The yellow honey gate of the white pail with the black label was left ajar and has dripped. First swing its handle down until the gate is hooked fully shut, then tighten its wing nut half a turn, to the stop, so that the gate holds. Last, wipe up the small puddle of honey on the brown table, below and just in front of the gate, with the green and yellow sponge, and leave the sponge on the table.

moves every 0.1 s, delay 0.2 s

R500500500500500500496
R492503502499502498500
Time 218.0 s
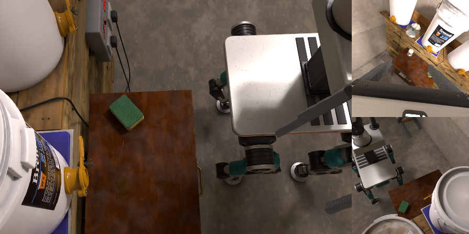C571 R552634275431567472448481583128e609537367

R480509506497504494491
R464516510494508490500
R450522514492512486492
R441526517491514485500
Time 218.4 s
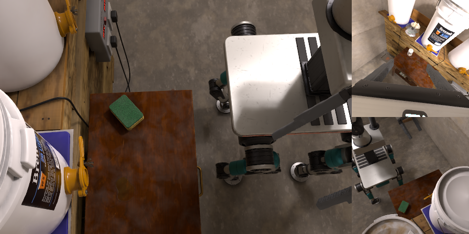C571 R547637276434570473450486585115e608537366

R436527518490516484492
R434527518489516486500
R434526518489517487492
R433526518489517489500
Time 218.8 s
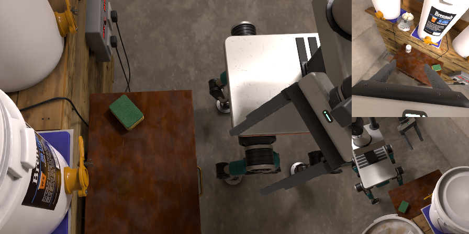C571 R528645282442578475464503593099e604538360

R433526518489517490493
R432525518488517492500
R432525517487517494496
R431525517486517497500
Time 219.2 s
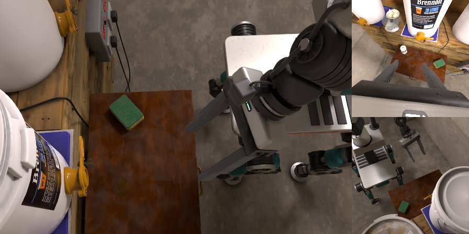C571 R506654287447582476484518597084e594540350

R431525517485517498500
R430524517484517500500
R430524517483517501500
R431523516482517502500
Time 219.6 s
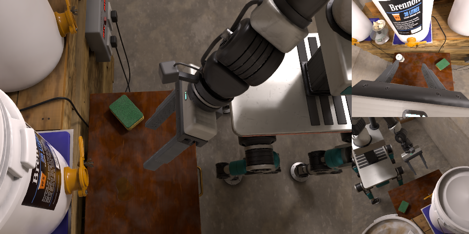C571 R484662293445579473503534594080e578546345

R432523516481516502500
R439520514482514503500
R449517512485511502500e459525509
R466511507489507502500e472518508
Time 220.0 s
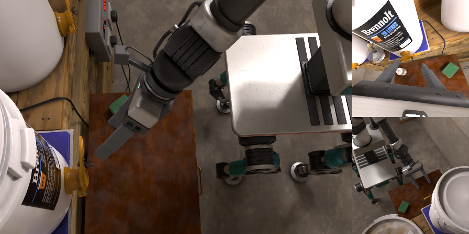C571 R461669299439573469519552583080e562555345

R482506503e484510506
R493502501e494504502
Re499501499
hold
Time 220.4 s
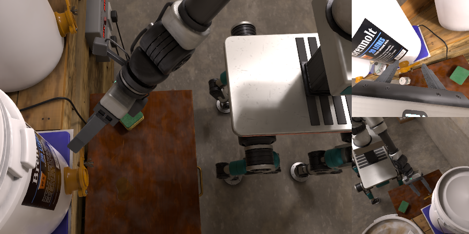C571 R453672301435568466523560577080e554559347

hold
hold
hold
R499501500500501500460
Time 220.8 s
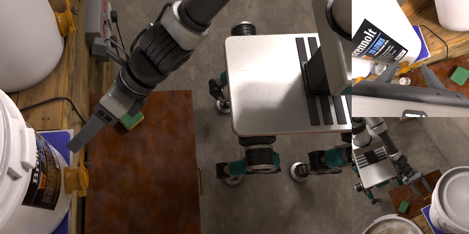C571 R453672301435568466523560577080e554559347

R494505499500500500460
R489510498500500500460
R484514498500500500460
R483516498500500500472
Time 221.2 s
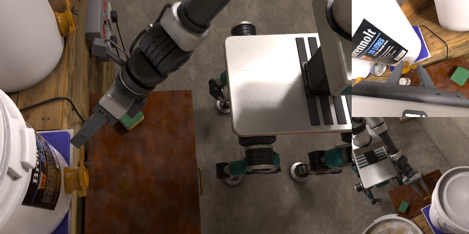C571 R451673300435568466523560577028e553561347

R485517499
R489518499
R493517500
R497517500
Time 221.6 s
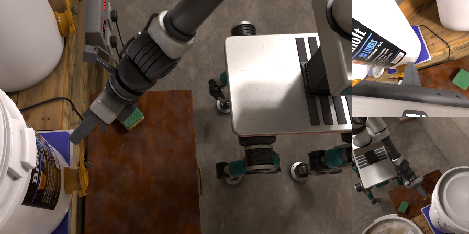C571 R446679300435568466523560577000e548566346

R499517500e492510496
R500517500
R500516500
R500516500
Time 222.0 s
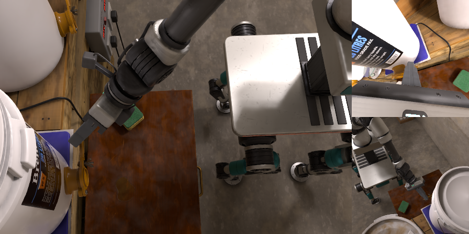C571 R445684300435568466523560577000e545569344

R500511500
R500506500
hold
hold
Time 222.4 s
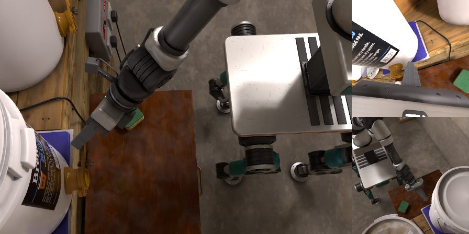C571 R445688300435568466523560577000e544571343

R504501501502501504500
R508499501503501508500
R514497502506501514500
R518495501507501517510
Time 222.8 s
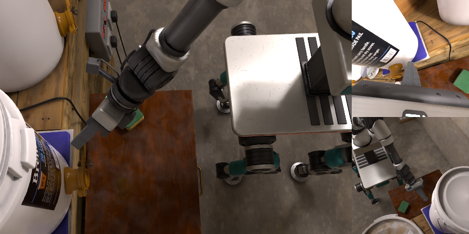C571 R446688300432566467521560577000e546571339

R518495500508502520509
R515495499508502522517
R511500496508503523500e526530444
R508503493508503523527e523539447
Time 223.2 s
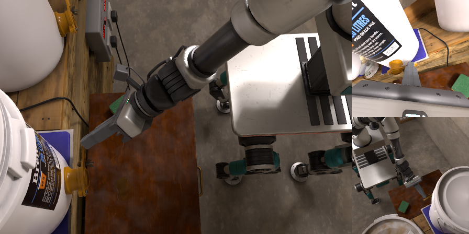C571 R452687300420553473510557582000e555574321

R507506490509503523500
R508507489509502523517
R508507487509502523500
R508508487508502523510
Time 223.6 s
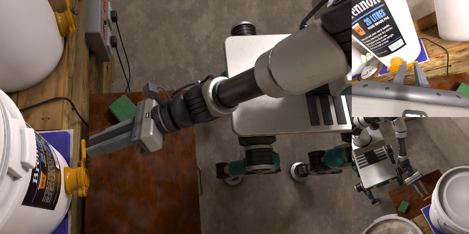C571 R454688297408534479499550587036e562588304

R508508487508502522500
R509508488507502521504
R508507490506502518500
R507505493505502515500
